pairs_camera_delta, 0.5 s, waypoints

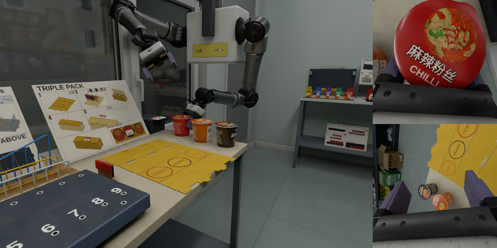R -92 -198 838, 40 83 -38, -86 49 15, 94. L -2 1 1126, -54 84 -7, -45 -21 87, 82. Base. Camera 321, 0 -97 -24

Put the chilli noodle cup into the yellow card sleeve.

L: position x=-12 y=-49 z=-52 rotation rx=+0.0 ry=-0.5 rz=-0.2 grip=-3 | base forward=+0 left=+0 turn_left=+0.0
